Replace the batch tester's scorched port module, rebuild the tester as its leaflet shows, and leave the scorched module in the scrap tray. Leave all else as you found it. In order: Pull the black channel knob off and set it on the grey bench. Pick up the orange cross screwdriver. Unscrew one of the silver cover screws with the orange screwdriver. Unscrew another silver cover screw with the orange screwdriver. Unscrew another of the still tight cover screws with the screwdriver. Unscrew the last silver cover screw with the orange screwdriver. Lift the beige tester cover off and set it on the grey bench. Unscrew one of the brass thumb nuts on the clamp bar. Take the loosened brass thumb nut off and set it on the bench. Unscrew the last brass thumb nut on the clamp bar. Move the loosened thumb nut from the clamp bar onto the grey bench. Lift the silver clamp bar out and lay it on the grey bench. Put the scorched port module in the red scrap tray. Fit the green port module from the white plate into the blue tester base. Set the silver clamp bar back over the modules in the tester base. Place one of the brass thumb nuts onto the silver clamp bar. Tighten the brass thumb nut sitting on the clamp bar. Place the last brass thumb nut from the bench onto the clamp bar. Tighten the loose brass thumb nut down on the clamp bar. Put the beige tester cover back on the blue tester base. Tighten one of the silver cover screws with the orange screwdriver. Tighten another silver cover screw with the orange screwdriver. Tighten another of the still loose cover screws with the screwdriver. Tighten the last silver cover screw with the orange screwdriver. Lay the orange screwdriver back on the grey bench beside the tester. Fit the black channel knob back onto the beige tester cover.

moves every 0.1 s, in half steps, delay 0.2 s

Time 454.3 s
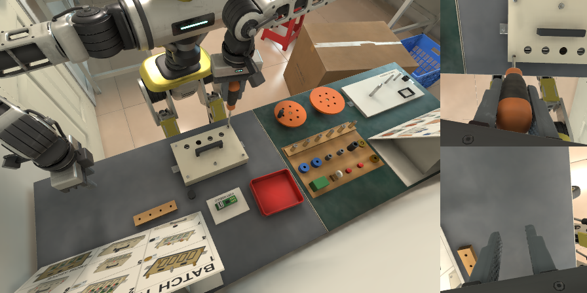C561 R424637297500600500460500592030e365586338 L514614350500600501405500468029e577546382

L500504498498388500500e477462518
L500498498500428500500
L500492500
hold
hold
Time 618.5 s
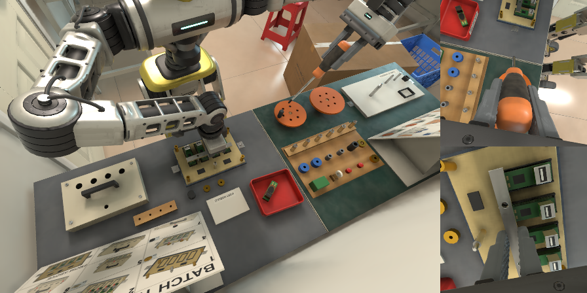C561 R500653327500600500460500591013e439572298 L575593363455587480459500591029e603580438

R500516500
R500512500
R500506500
hold
hold
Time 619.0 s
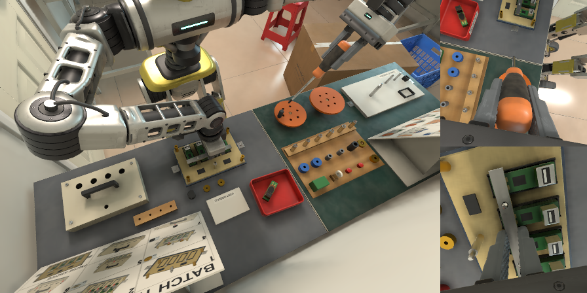C561 R500656327501600500460500591013e440574297 L575593363455587480459500591029e603580438

R500502500500500502513
hold
R500502500500500500500
hold
R500494500
R500474500
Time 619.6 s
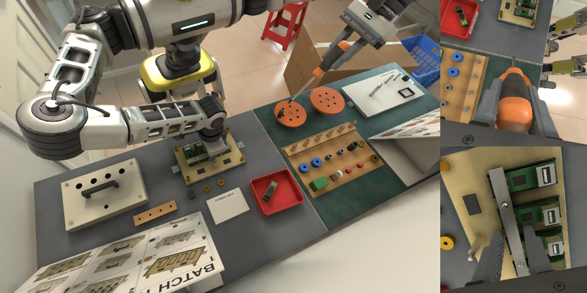C561 R500656327500600500460500591026e440574297 L575593363455587480459500591029e603580438

R500454496500494500508
R505450486500474500500
R512458477500450500500
R516478467500426500500
R517494461500408500500e500502500
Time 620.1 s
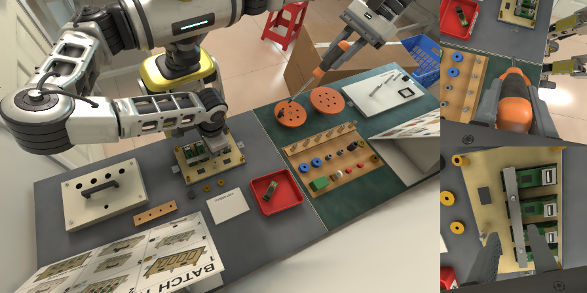C561 R501647325500600500448500585034e438570298 L575593363455587480459500591029e603580438

R517504457500402500500e506506500
R519504457500400500500
R519504457500400500500
R519504459500404500500
R517504463500416500500
